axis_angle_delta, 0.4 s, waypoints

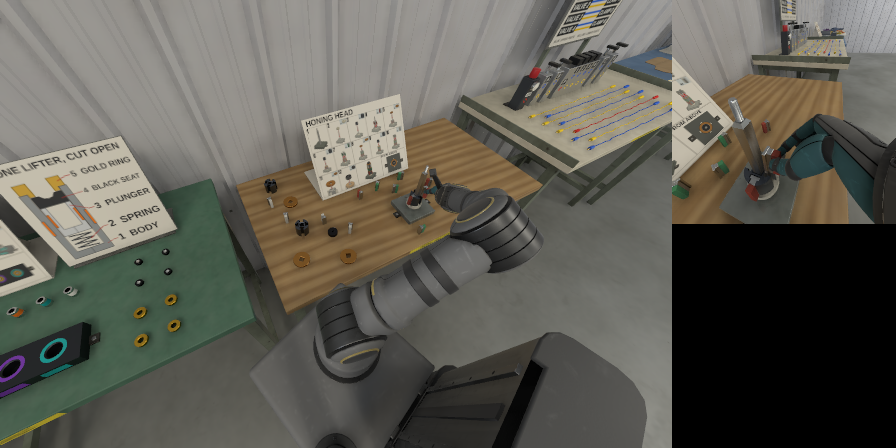R 186 -546 127, 70 -11 -70, -30 -94 -15, 0, tips 13 32 105, 13 50 105, 6 37 54. Base. Camera -9 104 732, 42 -43 -80, -72 -70 0

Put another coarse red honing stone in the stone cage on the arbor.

position: 0.2 -0.2 -0.6; rotation: -0.52 0.26 -0.81 0.7; thumb: 0.1 0.7 -0.2; index: 0.1 -0.6 -0.2; middle: 0.0 0.0 0.1
